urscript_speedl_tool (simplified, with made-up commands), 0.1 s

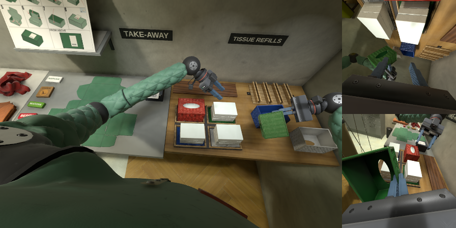R 483 604 379, -88 48 7, -14 -38 92, 2. L 253 607 506, 76 55 -34, 35 9 93, 58. Base. Camera 824, 0 85 53, 100 0 0

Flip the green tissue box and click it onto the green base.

right: speedl(in_tool([0.016, 0.042, 0.014, -0.39, 0.32, 0.42]), a=5)
right: rq_move(254)
left: speedl(in_tool([-0.086, 0.002, 0.092, 0.12, -0.71, 0.17]), a=5)
left: rq_move(121)
set_base([0.000, 0.000, 0.00])
